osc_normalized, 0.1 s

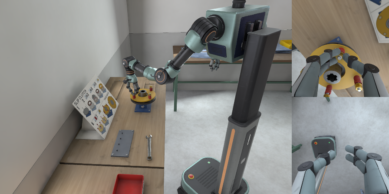R 362 -322 1040, 0 0 -100, 0 -100 0, 22, tips 0 -20 145, 12 19 146, -12 19 147. L 529 379 999, -7 -1 -100, 96 27 -7, 7, tips 0 13 145, 12 -8 147, -12 -13 146. Base. Camera -561 1053 1699, 70 -51 -50, -60 -80 -4

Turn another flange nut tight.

[0.000, 0.000, 0.000, 0.000, 0.000, 0.000, 0.65, 0.000, 0.000, 0.000, 0.000, 0.000, 0.000, 0.000, 0.000, 0.000, -0.002, 0.001, 0.003, 0.001, 0.001, 0.037, 0.87, 0.000, 0.016, 0.003, 0.000, -0.018, 0.003, 0.000, -0.018, 0.003, 0.000, 0.000, 0.000]
